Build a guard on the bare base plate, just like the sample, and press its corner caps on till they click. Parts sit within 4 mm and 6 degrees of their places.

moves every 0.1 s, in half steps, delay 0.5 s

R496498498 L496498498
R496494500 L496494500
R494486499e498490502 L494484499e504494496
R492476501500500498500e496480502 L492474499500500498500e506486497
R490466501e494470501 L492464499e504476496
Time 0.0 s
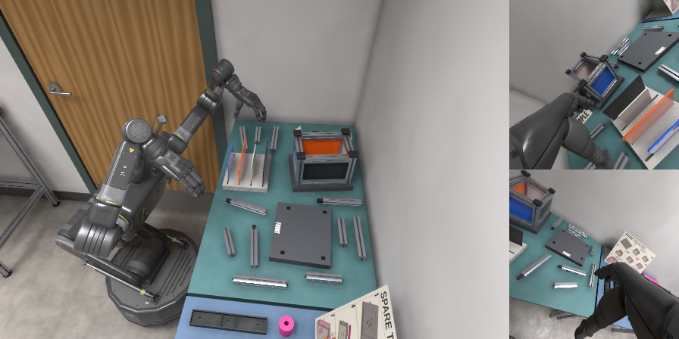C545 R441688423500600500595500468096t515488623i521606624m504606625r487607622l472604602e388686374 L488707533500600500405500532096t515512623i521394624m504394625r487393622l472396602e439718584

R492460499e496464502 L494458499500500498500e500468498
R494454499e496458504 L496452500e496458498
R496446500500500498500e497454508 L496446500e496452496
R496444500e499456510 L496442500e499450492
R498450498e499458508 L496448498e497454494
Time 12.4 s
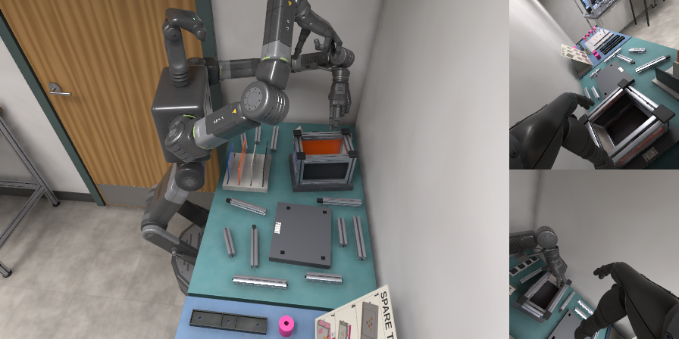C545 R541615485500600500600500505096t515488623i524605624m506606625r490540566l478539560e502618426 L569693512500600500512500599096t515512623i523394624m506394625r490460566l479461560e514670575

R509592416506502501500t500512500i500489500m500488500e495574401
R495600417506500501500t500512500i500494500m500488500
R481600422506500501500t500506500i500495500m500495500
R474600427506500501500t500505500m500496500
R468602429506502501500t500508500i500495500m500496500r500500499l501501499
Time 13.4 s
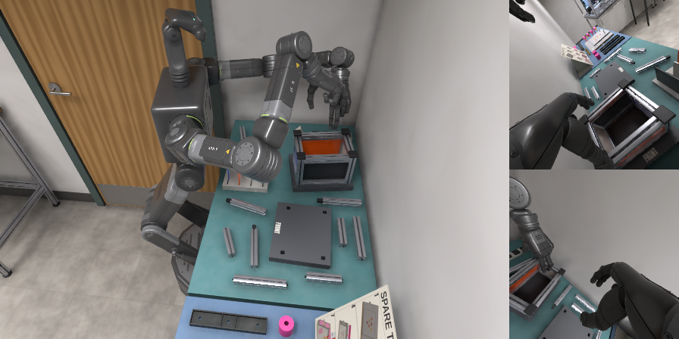C545 R546651455500600507600500504053t515513624i524581625m506582625r490540566l479539560e493644390 L569693512500600500512500599096t515512623i523394624m506394625r490460566l479461560e514670575

R451600439506500501500
R447602441506502501500
R445602443506502501500
R445600445506502501500
R440602447506502501500e372506499
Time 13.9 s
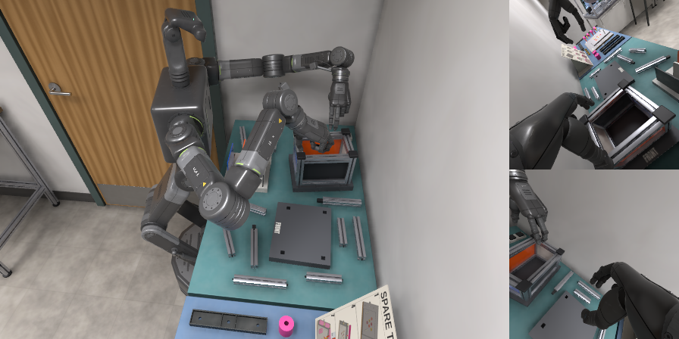C545 R537676439500599513600500503052t515514624i524581625m506581625r490540566l479539559e468661371 L569693512500600500512500599096t515512623i523394624m506394625r490460566l479461560e514670575

R438602450506500501500
R434602452506500501500
R432598456506502501500
R425598461506502501500e409486526
R420596469
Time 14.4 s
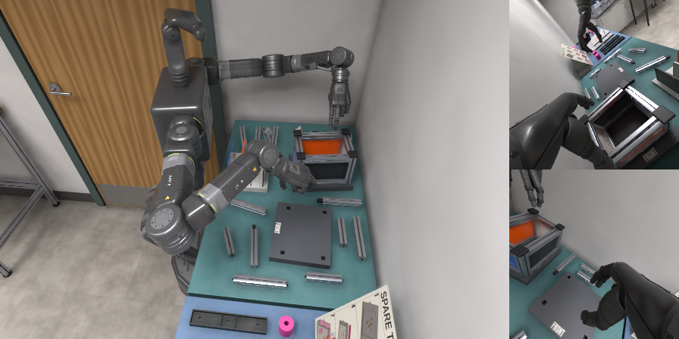C545 R522705423500598519600500501053t515513624i524581625m506581625r490540566l479539559e435666366 L569693512500600500512500599096t515512623i523394624m506394625r490460566l479461560e514670575

R419586481504502498500
R420578493
R442564503502500500500e469502515
R463550507
R486528505
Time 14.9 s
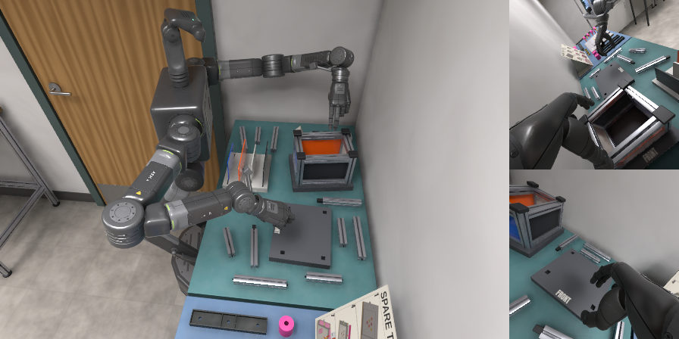C545 R504731412499597524600500501053t515513624i524581625m506581625r490540566l479539559e410663372 L569693512500600500512500599096t515512623i523394624m506394625r490460566l479461560e514670574

hold
R502500502
hold
hold
hold
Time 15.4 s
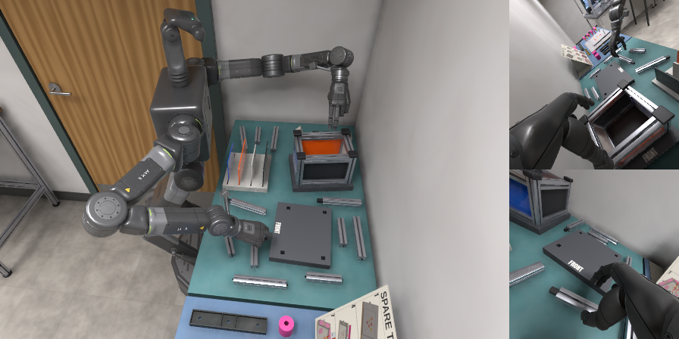C545 R491745412500597526600500501053t515513624i524581625m506581625r490540566l479539559e402662375 L569693512500600500512500599096t515512623i523394624m506394625r490460566l479461560e514670574

hold
R500496502
hold
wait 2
R502520502t500505500i500495500m500495500
R502542502
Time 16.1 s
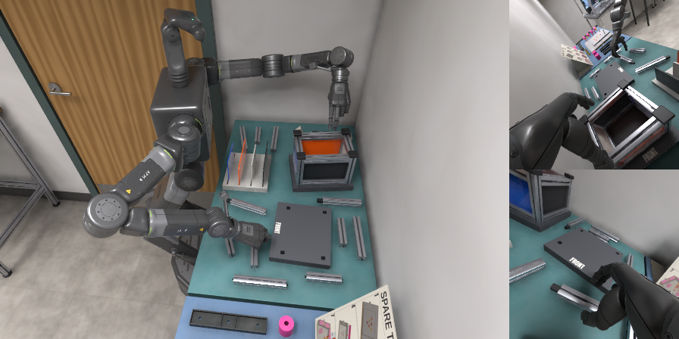C545 R491746412500597526600500501053t515513624i524581625m506581625r490540566l479539559e403663375 L569693512500600500512500599096t515512623i523394624m506394625r490460566l479461560e514670574

R502552502t500505500i500495500m500495500
R502548502t500504500i500495500m500495500
R500536502t500504500i500495500m500495500
R500522502t500504500i500495500m500495500
Rt500504500i500495500m500495500
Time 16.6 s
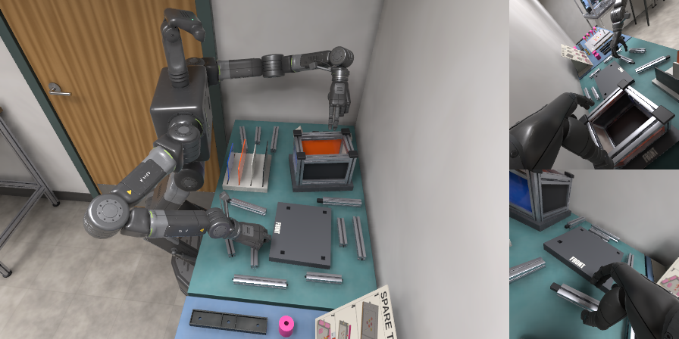C545 R492750412500597526600500501047t515516624i524577625m506578625r490540566l479539559e404665374 L569693512500600500512500599096t515512623i523394624m506394625r490460566l479461560e514670574

R500502502t500504500i500495500m500495500
Rt500504500i500495500m500495500
Rt500504500i500495500m500495500
Rt500505500i500495500m500495500
Rt500505500i500494500m500495500
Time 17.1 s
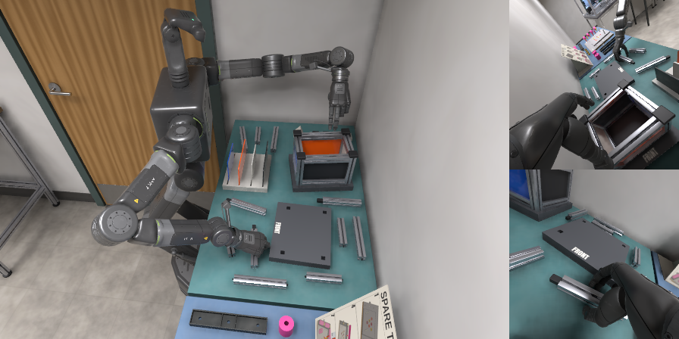C545 R492759412500597526600500501034t515522624i524570625m506570625r490540566l479539559e407671373 L569693512500600500512500599096t515512623i523394624m506394625r490460566l479461560e514670575

Rt500501500i500499500m500499500
Rt500508498i499496499m500496498r500500498
Rt501515495i499493497m500494496r500500497l500500497
Rt501519494i499491497m500491496
Rr500500497
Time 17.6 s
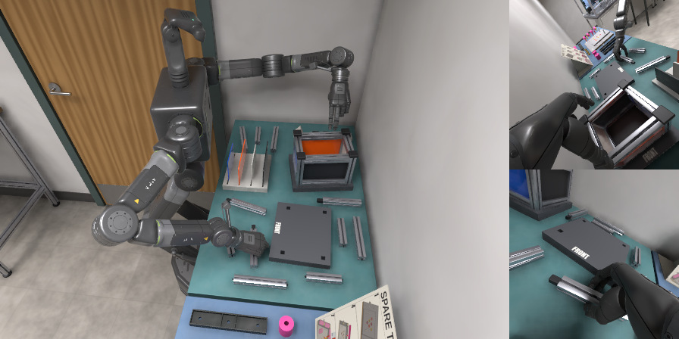C545 R492759412500597526600500501022t515526625i524563626m506563626r490540566l479539559e407671373 L569693512500600500512500599096t515512623i523394624m506394625r490460566l479461560e514670574

Rt502519495i498490497m500491497r500500497l501500498
Rl501501498
Rm499491497r500500497l501501498
R500482502i499490497l500500498
R500458502r500500497l500500498
R508432501494502499500e481472508
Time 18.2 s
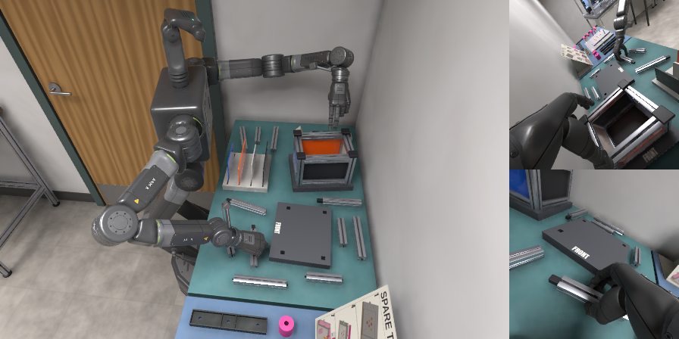C545 R492759412500597526600500501020t515528624i524563625m507563625r490540562l479540556e407671373 L569693512500600500512500599096t515512623i523394624m506394625r490460566l479461560e514670574

R522412498482502500500r500501498l500501498e481490508 Le500502498
R549408494468502501500
R575418489456504502500
R600430483446506501500r499501499l500501499
R614440480440508501500
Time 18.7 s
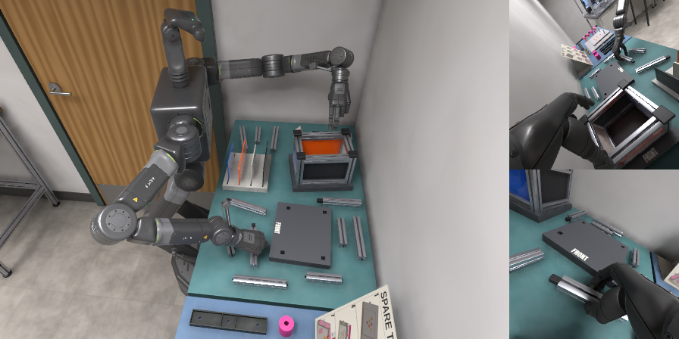C545 R492754412500597526600500500020t515528624i524563625m506563625r490540559l479540553e405667374 L569693512500600500512500599096t515512623i523394624m506394625r490460566l479461560e514670574

R616450482436508502500
R616456484433508504500r500501499
R612460486433506504500
R610464486431506504500e681486538
R606468487431506506500
